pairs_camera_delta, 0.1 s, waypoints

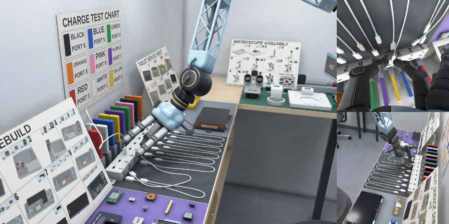R -75 115 1120, -59 77 24, -36 1 -93, 10, tips 0 -23 174, 30 122 159, 0 10 175, -30 122 159. Base. Camera 574, 1 -93 -36

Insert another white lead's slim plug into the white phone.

position x=+0 y=+1 z=+0 rotation rx=+0.3 ry=+0.6 rz=-0.5 grip=+6 thumb thumb_x=+0 thumb_y=+0 thumb_z=+2 index index_x=+0 index_y=+2 index_z=-3 middle middle_x=+0 middle_y=+4 middle_z=+1 ring ring_x=+0 ring_y=+3 ring_z=-1 | base forward=+0 left=+0 turn_left=+0.0
